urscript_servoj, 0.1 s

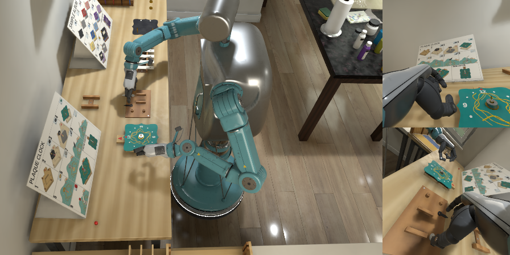R joints 49 40 -55 105 73 -65 -27, 445 -111 45, 0 0 -100, 24 97 0, 48, tips 15 3 125, 15 88 124, 6 43 74. L joints -26 36 -13 136 -33 -36 95, 388 222 61, 58 -40 -71, -80 -44 -41, 12, tips 18 -28 107, 18 -66 108, 6 -43 74. Torso joints 308. Base. Camera 313 1066 1333, -9 -60 -79, -100 4 8
servoj([0.8638, 0.6994, -0.9577, 1.8328, 1.2672, -1.1339, -0.4728]) # right
rq_move(128) # right
set_thumb([0.015, 0.003, 0.125]) # right
set_index([0.015, 0.088, 0.124]) # right
set_middle([0.006, 0.043, 0.074]) # right
servoj([-0.4623, 0.6282, -0.2288, 2.3807, -0.5755, -0.6352, 1.6633]) # left
rq_move(224) # left
set_thumb([0.018, -0.028, 0.107]) # left
set_index([0.018, -0.066, 0.108]) # left
set_middle([0.006, -0.043, 0.074]) # left
set_torso([0.308])
set_base([0.000, 0.000, 0.0000])

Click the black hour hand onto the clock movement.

servoj([0.8730, 0.6472, -0.9750, 1.8270, 1.2021, -1.1346, -0.3937]) # right
rq_move(166) # right
set_thumb([0.016, 0.014, 0.111]) # right
set_index([0.016, 0.077, 0.108]) # right
set_thumb([0.018, -0.029, 0.107]) # left
set_index([0.018, -0.065, 0.108]) # left
set_middle([0.007, -0.043, 0.075]) # left
